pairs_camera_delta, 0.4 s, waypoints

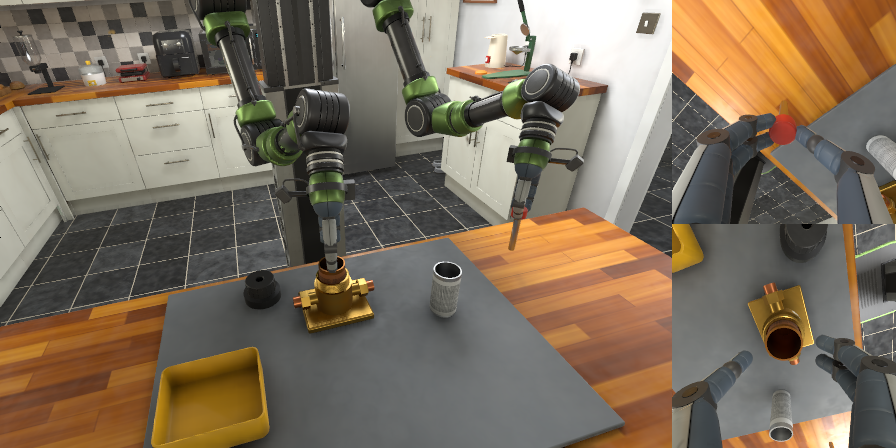R -9 45 683, 5 84 54, -5 -54 84, 69, tips 0 -43 146, 12 42 147, -12 42 147. L 384 -32 788, 8 82 56, -52 51 -68, 19, tips 0 19 145, 12 -17 146, -12 -17 146. Base. Camera 551, -5 -85 -53

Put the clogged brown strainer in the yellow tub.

R: position x=+0 y=+17 z=+10 grip=-10 thumb thumb_x=+0 thumb_y=+5 thumb_z=+0 index index_x=+0 index_y=-5 index_z=+0 middle middle_x=+0 middle_y=-5 middle_z=+0 | L: position x=+0 y=+0 z=+0 grip=-15 thumb thumb_x=+0 thumb_y=-24 thumb_z=-11 index index_x=+0 index_y=+19 index_z=-8 middle middle_x=+0 middle_y=+18 middle_z=-7 | base forward=+0 left=+0 turn_left=+0.0
